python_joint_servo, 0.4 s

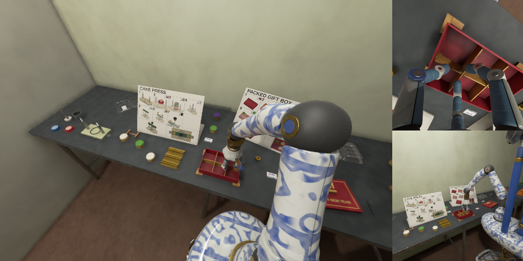R joints -8 29 15 116 -16 37 -56, 442 132 55, 0 -4 -100, 0 100 -4, 34, tips 0 -26 146, 22 12 146, -22 12 146. Torso joints 509. Base. Camera 15 176 733, 65 21 -73, 31 -95 0
arm.servo_j([-0.142, 0.506, 0.258, 2.032, -0.274, 0.652, -0.983])
arm.gripper.move(0.034)
arm.move_thumb(0.000, -0.026, 0.146)
arm.move_index(0.022, 0.012, 0.146)
arm.move_middle(-0.022, 0.012, 0.146)
torso.move(0.509)
base.move(0.000, 0.000, 0.000)

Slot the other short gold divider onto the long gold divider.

arm.servo_j([-0.135, 0.477, 0.268, 2.025, -0.262, 0.691, -0.992])
arm.gripper.move(0.039)
arm.move_index(0.024, 0.014, 0.147)
arm.move_middle(-0.025, 0.015, 0.148)
